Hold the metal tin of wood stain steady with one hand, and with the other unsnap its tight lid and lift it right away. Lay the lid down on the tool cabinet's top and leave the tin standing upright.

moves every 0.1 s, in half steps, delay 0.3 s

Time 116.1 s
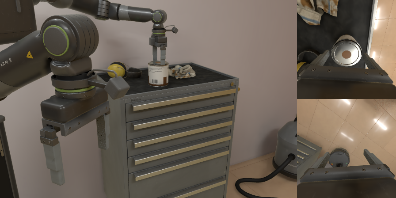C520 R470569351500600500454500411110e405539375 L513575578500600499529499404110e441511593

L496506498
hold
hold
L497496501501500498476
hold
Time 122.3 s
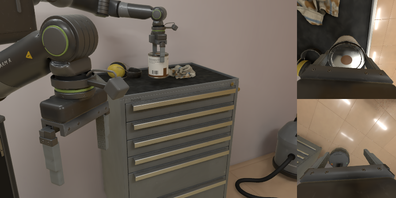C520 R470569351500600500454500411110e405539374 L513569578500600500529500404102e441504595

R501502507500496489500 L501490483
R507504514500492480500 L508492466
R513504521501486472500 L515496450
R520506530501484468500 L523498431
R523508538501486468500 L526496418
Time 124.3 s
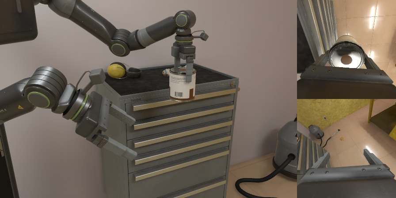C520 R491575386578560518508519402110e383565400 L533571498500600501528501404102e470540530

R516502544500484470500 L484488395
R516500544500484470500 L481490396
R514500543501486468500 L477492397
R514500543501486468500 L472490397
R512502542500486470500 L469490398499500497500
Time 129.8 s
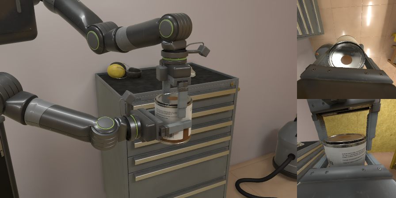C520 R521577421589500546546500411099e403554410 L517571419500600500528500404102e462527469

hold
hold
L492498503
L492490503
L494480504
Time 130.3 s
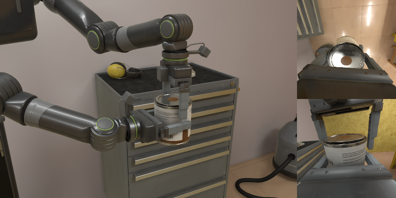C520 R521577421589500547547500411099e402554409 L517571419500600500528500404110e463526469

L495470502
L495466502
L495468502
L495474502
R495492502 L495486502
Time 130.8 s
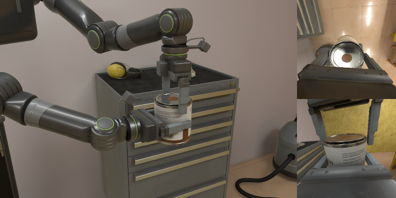C520 R521577421588500547547500412099e403554409 L517567419500600500528500404110e463526469

hold
hold
L495496502500500500476
hold
hold
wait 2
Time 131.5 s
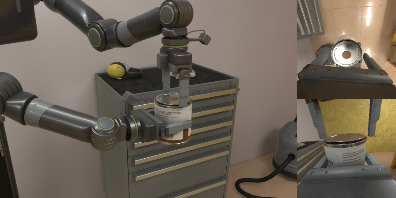C520 R521577421588500547547500412099e403554409 L517563419500600500528500404110e464524468

hold
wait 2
L494494504
L494488504
L493484506
L492482509
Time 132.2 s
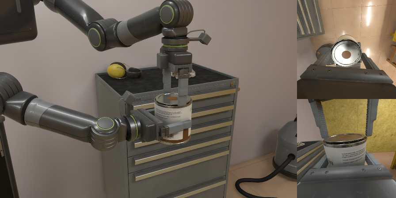C520 R521577421588500547547499412099e403554409 L517563419500600500528500404099e464524468

L490482513
L489482515
L489476515
L493474510
L495470507
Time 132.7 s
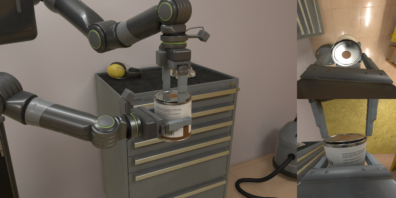C520 R521576422588499547547498412099e402554410 L516561420501600499528499404099e464526469

L493470506
L494480504
hold
hold
hold
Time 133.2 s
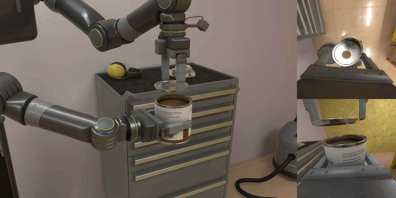C520 R521577421588500547547500412099e403554409 L516554422500600500528500404098e465525470

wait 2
L502498512
L511502524
L525506543
L539510562
L551514578
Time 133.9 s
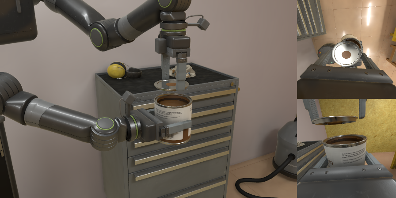C520 R521577421588500547547500412099e403554409 L516554423500600500528500404098e465525470

L558516588
L558516590
L552516592
L544520595
L533524601
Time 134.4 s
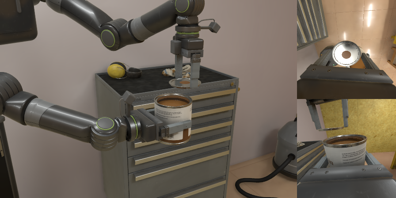C520 R521577421588500547547500412099e403554409 L529558440500600500528500404098e472526482

L517528603
L502528603
L481532601
L463534597
L446536590
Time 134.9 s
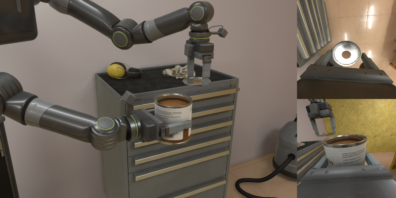C520 R521577421588500547547500412099e403554409 L541565467500600500528500404098e477528501

L436536584
L428536578
L423534574
L423532574
L423530578
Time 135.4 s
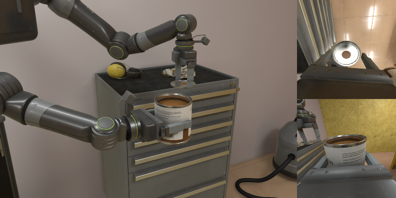C520 R521577421588500547547500412099e403554409 L530576496501600500528500404098e465546531

L424526581
L428524582
L431520586
L435516587
L439508592
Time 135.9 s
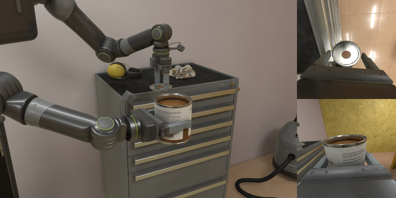C520 R521577421588500547547500412099e403554409 L511585515501600500528500404098e451550553

L444504596
L448502597
L451502590
L461516572
L472532551
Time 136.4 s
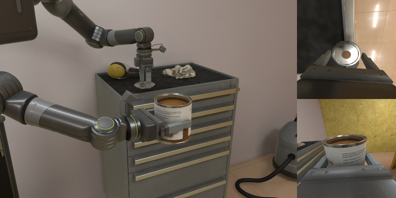C520 R521577421588500547547500412099e403554409 L495589541500600500528500404098e434537583

L485540526
L492540508
L496528500
L496516500
L496504500500500500500
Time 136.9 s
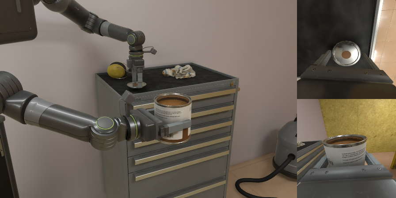C520 R521577421588500547547500412099e403554409 L486596558500600500528500404098e424524595

L496500500
hold
hold
L498498499
hold
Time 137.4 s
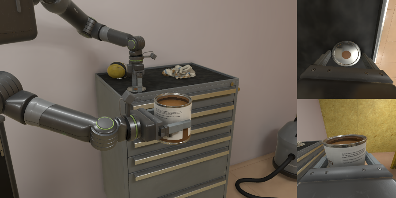C520 R521577421588500547547500412099e403554409 L486600558500600500528500404098e423529593

L496498500
hold
L496496500
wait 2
L496498498
L496498498500500500512
hold
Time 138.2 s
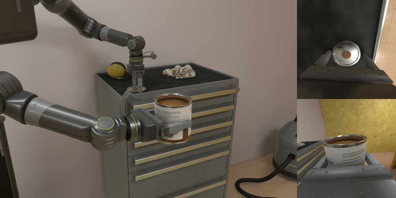C520 R521577421588500547547500412099e403554409 L486600558500600500528500404098e423529593

hold
hold
hold
L496490498
L498482499
L502466496
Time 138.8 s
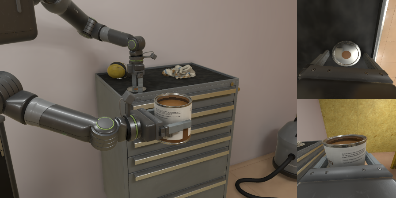C520 R521577421588500547547500412099e403554409 L486600558500600500528500404110e423529593

L505450489
L519450476
L536466457
L553482438
L564490427
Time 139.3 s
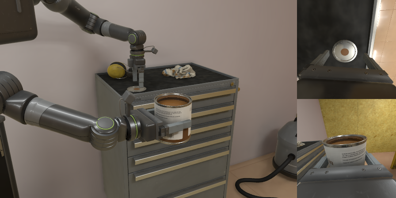C520 R521577421588500547547500412099e403554409 L489591555500600500528500404110e428524594

L566492422
L565490419
L563486418
L559480417501500498500
L555476417
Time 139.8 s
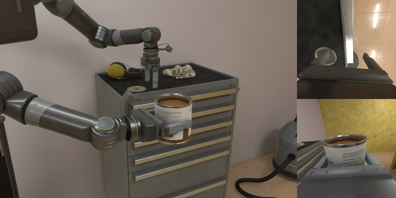C520 R521577421589500547547500411099e403554409 L505588538499600500528500404110e440539578

L553472416
L550466413
L546462413
L541458413
L539454412
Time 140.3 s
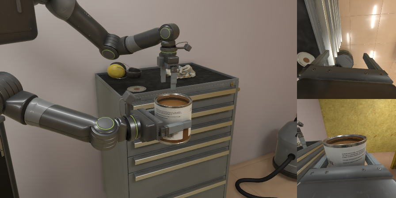C520 R521577421589500547547500411099e403554409 L523582512499600500528500404110e460547544

L534454410
L528454410
L520456406
L511460403
L499464400
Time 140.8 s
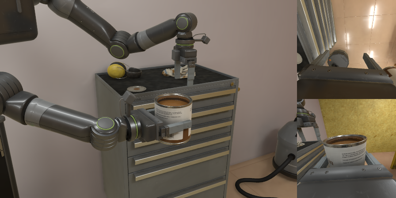C520 R521577421589500547547500411099e403554409 L534572489499600500528500404110e470541523

L491468398
L480474398
L471478399
L463482402
L456484403
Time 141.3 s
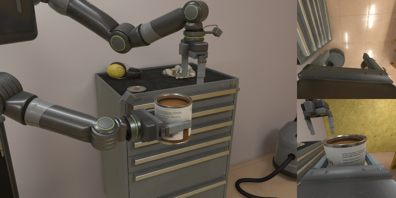C520 R521577421589500547547500411099e403554409 L535562459500600500528500404110e475530496

L449488405
L447492406
L449494415
L453494428
L464494446
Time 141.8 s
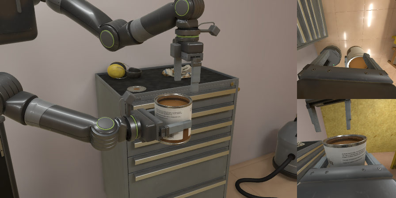C520 R521577421589500547547500411099e403554409 L526559434500600500528500404110e471526480

L475496468
L485496485
hold
hold
L497500503
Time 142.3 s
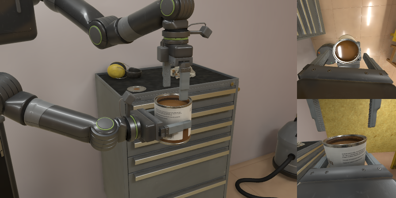C520 R521577421588500547547500412099e403554409 L517559418500600500528500404110e465522468

L496504505
L496510505
L496524505
L496536505
L494540504
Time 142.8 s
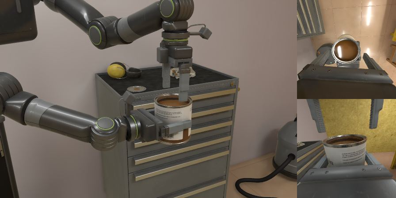C520 R521577421588500547547500412099e403554409 L517560418500600500528500404110e465523468

L495536502
L495528502
L495516502
L495506502
hold
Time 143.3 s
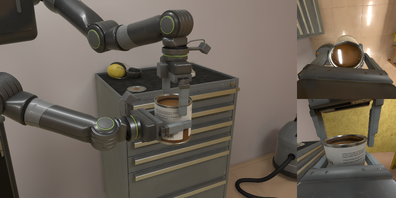C520 R521577421589500547547500411099e403554409 L517570419500600500528500404110e463526469

hold
L495496502500500500476
hold
hold
hold
hold
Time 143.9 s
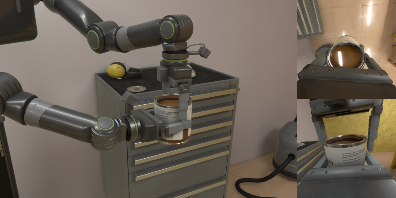C520 R521577421588500547547500412099e403554409 L517572419500600500528500404110e463526469

hold
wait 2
L495492502
R495492502500500500511 L495490502
L495490502
hold
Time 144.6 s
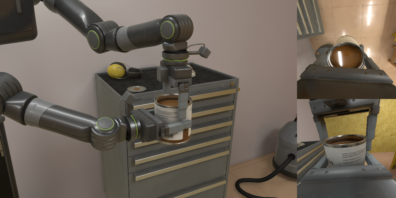C520 R521577421589500547547500411099e403554409 L517572419500600500528500404102e463526469

hold
R491500501
R483498495
R472496490 L495490502
R454496480 L498490510
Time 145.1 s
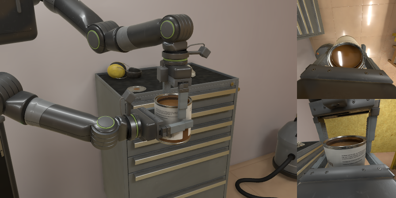C520 R521576421589500547547500411110e403554410 L517571419499600500528500404102e463526469

R436496471 L501490522
R420498464501500498500 L508490538
R411496458 L514492554
R417496460 L524486576
R431496468 L531486591
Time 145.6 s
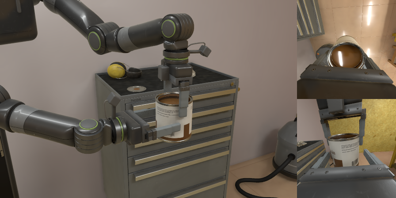C520 R510576415589500546546500411110e393561410 L518571422500600500528500404102e463527470

R454498480 L533490601
R472498488 L532494605
L530492608
R494498499 L526490609
L521490609
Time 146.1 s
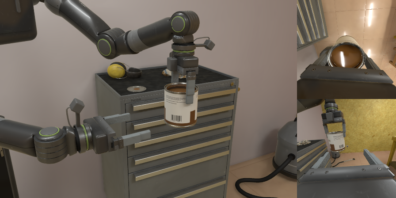C520 R492576406589500546546500411110e375569409 L527570448500600500528500404102e469535488

L517490609
L510492609501500498500
L508492610
L503490610
L500490608
